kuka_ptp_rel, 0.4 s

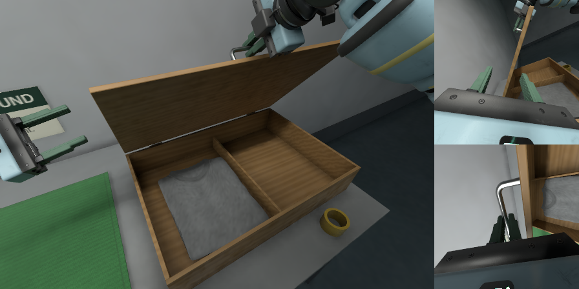R joints 111 26 -62 85 68 -76 -62, 631 -77 489, 67 38 -64, -56 -33 -77, 10. L joints 16 68 4 119 147 -27 72, 470 288 388, 61 -79 10, -58 -53 -61, 61. Torso joints 483. Base. Head 0 40. Camera 143 -2 615, 76 0 -65, 0 -100 0

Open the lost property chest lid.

R: PTP_REL {A1 0.25, A2 -0.42, A3 0.02, A4 -0.89, A5 0.09, A6 0.05, A7 -0.45}
R: GRIP(7.4)
L: PTP_REL {A1 -0.08, A2 -0.02, A3 0.13, A4 0.05, A5 -0.05, A6 -0.02, A7 0.06}
